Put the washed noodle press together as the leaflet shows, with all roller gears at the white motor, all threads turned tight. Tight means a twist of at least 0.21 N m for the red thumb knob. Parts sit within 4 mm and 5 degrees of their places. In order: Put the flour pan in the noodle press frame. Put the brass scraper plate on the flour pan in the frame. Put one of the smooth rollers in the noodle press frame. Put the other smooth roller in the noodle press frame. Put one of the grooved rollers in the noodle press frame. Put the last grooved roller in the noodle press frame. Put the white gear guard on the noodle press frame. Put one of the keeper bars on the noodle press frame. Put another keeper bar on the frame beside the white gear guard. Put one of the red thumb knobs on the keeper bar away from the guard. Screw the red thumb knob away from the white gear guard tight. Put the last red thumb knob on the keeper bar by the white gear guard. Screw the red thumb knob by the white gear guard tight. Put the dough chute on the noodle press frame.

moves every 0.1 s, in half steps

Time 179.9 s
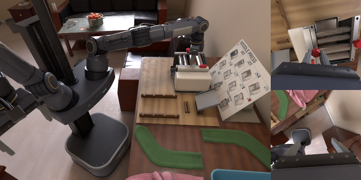C543 R422602313500600500448500415110e369548371 L578654463500600500536500593029e503596441

L498504502
L498506502
L498510502
L498514502500500502500
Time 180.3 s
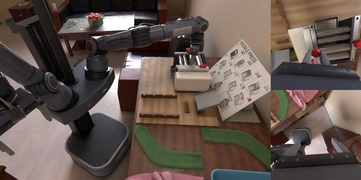C543 R421602313500600500448500415110e369548371 L578654463501600500536500593029e503596441

L498516502
L500500502
hold
L498500502
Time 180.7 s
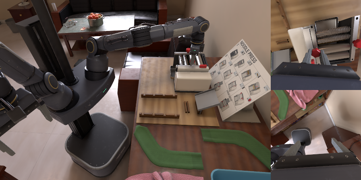C543 R422602313500600500448500415110e369548371 L578654463499600500536500593029e503596442

L498500502500500498500
hold
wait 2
L498504500
hold
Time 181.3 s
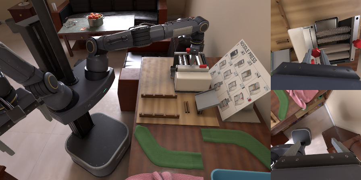C543 R422602313500600500448500415110e369548371 L578654463500600500536500593029e503596441

hold
L498506502498502502500
L498506500
hold
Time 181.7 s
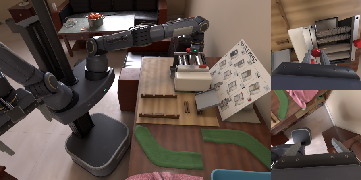C543 R421602313500600500448500415110e369548371 L578655463500600500537500593029e503596442

L498506502
L498506500
L498506498
hold
L496504498
L494506499
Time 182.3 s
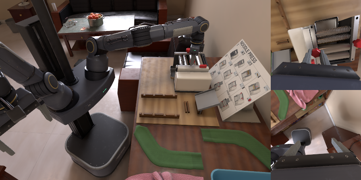C543 R422602313500600500448500415110e369548371 L578655463500600500537500593029e503596442

hold
L496506502
hold
L498504504
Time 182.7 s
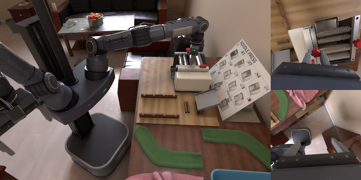C543 R422602313500600500448500415110e369548371 L578655463500600500537500593029e503596441

hold
L501506506
L503506506
L505506506
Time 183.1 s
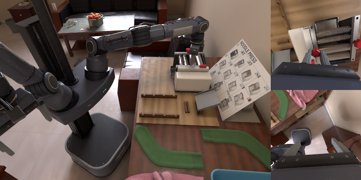C543 R421602313500600500448500415110e368548371 L578655463499600499537501593029e504596442

L504506504
L504506502
L504506498
L502506496
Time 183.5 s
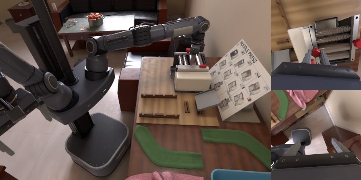C543 R421602313500600500448500415110e369548371 L579654463499600500537501593029e504596443

L498506496
L497506494
L495506492
L493504493
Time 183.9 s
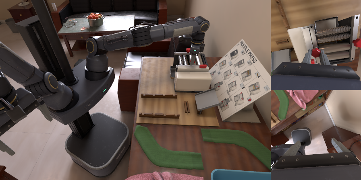C543 R422602313500600500448500415110e369548371 L579654463500600500537500593029e503596442

L491506493
L492506497
L494504503
L494506505
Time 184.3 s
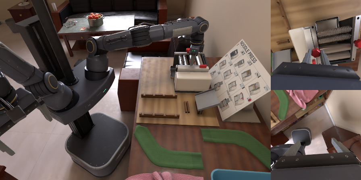C543 R422602313500600500448500415110e369548371 L578654462500600500537500593029e503596441

L495506507
L495506508
L497504510
L497506510
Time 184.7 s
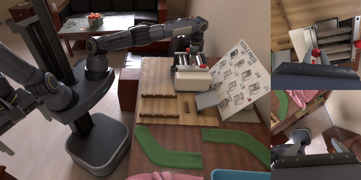C543 R421602313500600500448500415110e368548371 L577655463500600500537500593029e503595441

L501506508
L498502504
L498500502
L498502502
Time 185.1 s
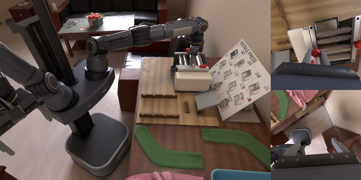C543 R422602313500600500448500415110e368548371 L578655463499600499537501593029e503596442

L498504502500498498500
L498506502
L498506502
L498504502
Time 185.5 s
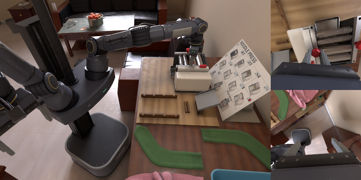C543 R422602313500600500448500415110e368548371 L578656463500600499536501593029e503596441

L498506502
L498508502
L500508502
L500508500
L500506500498500500500
hold
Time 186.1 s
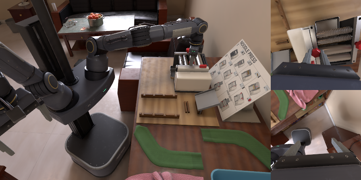C543 R421602313500600500448500415110e369548371 L578656463500600499536501593029e503596441

hold
L500500502500500500500
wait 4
L500500502500520500504
L500500502500542500500
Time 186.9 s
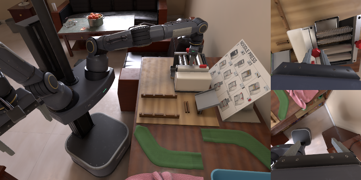C543 R422602313500600500448500415110e369548371 L578656463500600499542501591029e503595441

L500500502500568498500
L500500502500592498500e499490506
L500500502500602498500
L500500502500602498500e499492506
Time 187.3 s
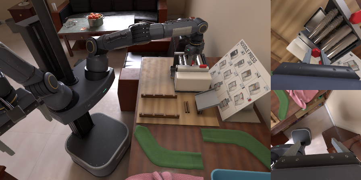C543 R422602313500600500448500415110e369548371 L578657463500600499587501549030e502593443

L500500502500600498500
L500500502500602498500
L500500502500604498500
L500500502498602498500e499490508
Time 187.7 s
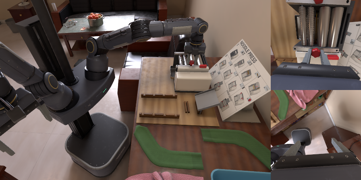C543 R422602313500600500448500415110e369548371 L578657463499600499597500475030e502590445

L500500502498602498500
L500500502500600496500
L500500502500602496500
L500500502498602498500e499492510
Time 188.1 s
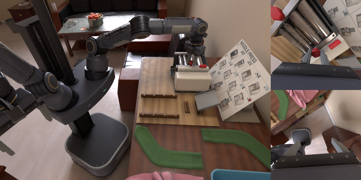C543 R421602313500600500448500415110e369548371 L578657463500600500552500415030e502587448

L500500500498602498500
L500500500498602498500
L500500502498600498500
L500500502500604498500e499490514
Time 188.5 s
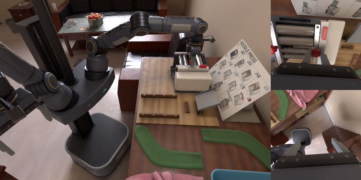C543 R422602313500600500448500415110e369548371 L578657463500600499478499403030e502584451

L500500502500602498500
L500500502498600498500
L500500502498602498500e499492514
L500500502500604498500
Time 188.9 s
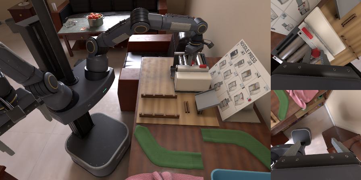C543 R421602313500600500448500415110e369548371 L578657463500600499421499438030e502582454

L500500500500602498500
L500500500500602498500
L500500502500602498500
L500500502498602496500e499492516
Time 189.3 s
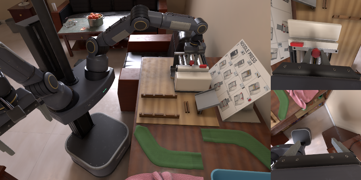C543 R422602313500600500448500415110e369548371 L578657463499600499401499511030e502580459

L500500502498602496500
L500500500500598496510
L500500500500580498508
L500500500498550498500
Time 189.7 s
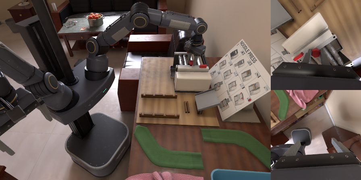C543 R422602313500600500448500415110e369548371 L578657463500600499434500575030e502579462

L500500500498508498500
L498498502500468500500
L496498500500430500500e498506478
L498498500500402500500
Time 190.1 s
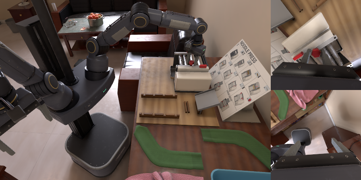C543 R422602313500600500448500415110e369548371 L578657463500600499425501566038e502579461

L498498500500392500500
L498500502500390502500
L498500502500390502500e502514478
L498498500500388500500
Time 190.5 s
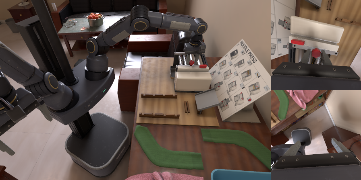C543 R422602313500600500448500415110e369548371 L578657463500600499400500499038e502581457

L498498500498392500500
L498498502498390502500e502518480
L498498502500388502500
L500500500500388502500
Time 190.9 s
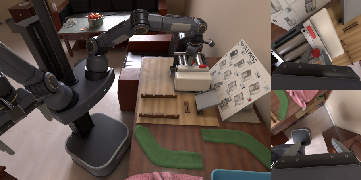C543 R422602313500600500448500415110e369548371 L578657463500600499442499419038e502583452

L498500502500392502500
L498500502500390502500e502518482
L498498500500390500500
L498498500500390500500
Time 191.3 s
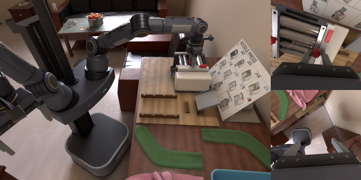C543 R422602313500600500448500415110e369548371 L578657463500600499510499401038e502586449

L498498502498390500500e503518486
L498500502498392500500
L498500500500390502500
L498498500500390502500
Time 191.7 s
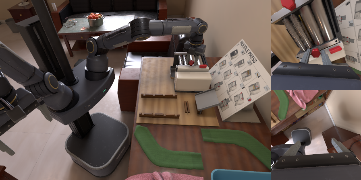C543 R422602313500600500448500415110e369548371 L578657463500600499586499449038e502589446

L498500502500390500500e505518488
L498500502498390500500
L498498500498392500500
L500498502500390502500e505518492
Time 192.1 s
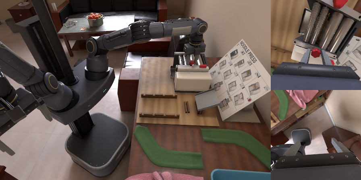C543 R422602313500600500448500415110e369548371 L578657463500600499598500519038e502592443

L500498502500388502500
L498500502500388502500e501518490
L496500502500392500500
L498498500500394500486
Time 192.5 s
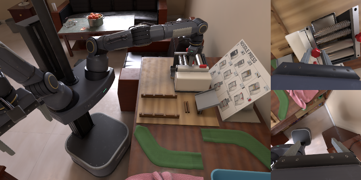C543 R422602313500600500448500415110e369548371 L578657463500600499543501590038e503595441

L498498500500414500500e506512495
L500500500500442500500
L498500502500472500500
hold
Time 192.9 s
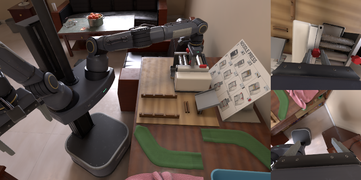C543 R422602313500600500448500415110e369548371 L578657463500600499499501600030e503597440

hold
hold
L498498500498500500493
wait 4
L498496500
hold
hold
L498496500500518500500
L498496500500542500500
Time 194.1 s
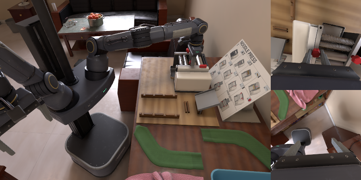C543 R422602313500600500448500415110e368548371 L578657463500600499504501600030e503597441

L498496500498572500500e501496506
L498496500500598498500
L498496500500606498500
L498496500500610498500e501488508
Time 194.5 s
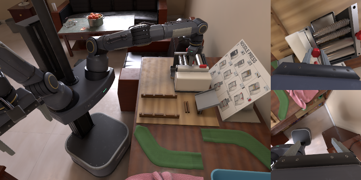C543 R422602313500600500448500415110e368548371 L578657463500600499564501577030e503594442

L498496502500610498500
L498496502500610498500
L498496502500612498500e499488510
L498496502500608498500
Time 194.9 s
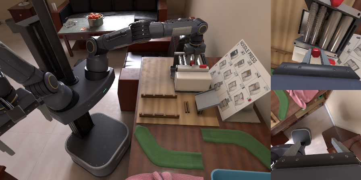C543 R422602313500600500448500415110e368548371 L578657463500600499600500503030e502592444

L498496502500608498500
L498496502500610498500e499488510
L500496502498610498500
L500496502498610498500
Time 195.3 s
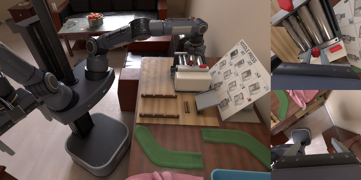C543 R422602313500600500448500415110e368548371 L578657463499600499577500436030e502589447

L500496502498608496500e499486512
L500496500498610496500
L500498500500610496500
L500498500500608498500
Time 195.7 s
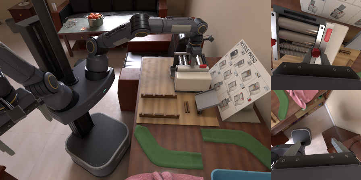C543 R422602313500600500448500415110e369548371 L577657463500600499505499400030e502585450

L500498500500608498500e501490514
L500498500498610498500
L500498500498612498500
L500498500498610498500e499490516
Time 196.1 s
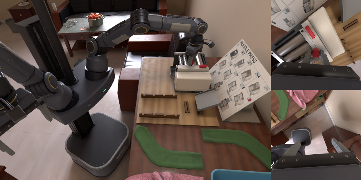C543 R422602313500600500448500415110e369548371 L578657463500600499423499436030e502582454

L500498500498610498500
L500498500500610498500
L498498500498612498500
L498498500498610498500e500492518
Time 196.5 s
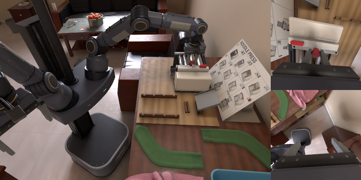C543 R422602313500600500448500415110e369548371 L578657463499600499401499514030e502580458

L498498500498610498500
L498498500498604498510
L498498500498582496508
L498498500498554498500
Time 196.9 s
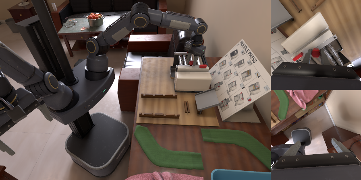C543 R422602313500600500448500415110e369548371 L578657463500600499437500578030e502578462

L498498500500510498500
L498498500500468498500e499502488
L498498500498430500500
L498498500498402502500
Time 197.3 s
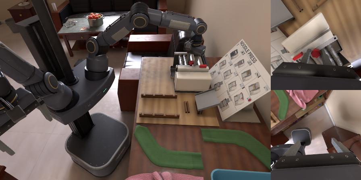C543 R422602313500600500448500415110e369548371 L578657463500600499424501565038e502579461

L498498500500390502500e500512476
L498498500500388500500
L498500500500390500500
L498498502500390502500e502516478
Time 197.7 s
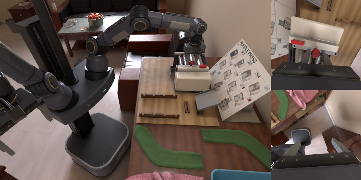C543 R422602313500600500448500415110e369548371 L578657463500600499401500488038e501580456

L500498502500390502500
L500498500500390502500
L498500500500390500500e502516480
L498500502500390500500
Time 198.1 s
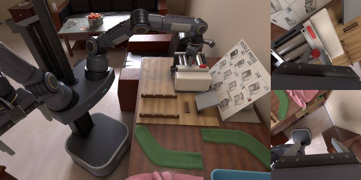C543 R422602313500600500448500415110e369548371 L578657463500600499434499425038e502583452

L496500502498390502500
L498498502498390502500e503516486
L498498500500388500500
L498498500500388500500
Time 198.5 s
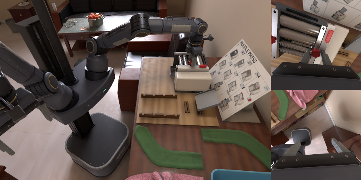C543 R422602313500600500448500415110e368548371 L578657463500600499522499402038e502586448

L498498502500390502500e503520484
L498500502498390502500
L500500500498392500500
L498498502500392500500e503518488
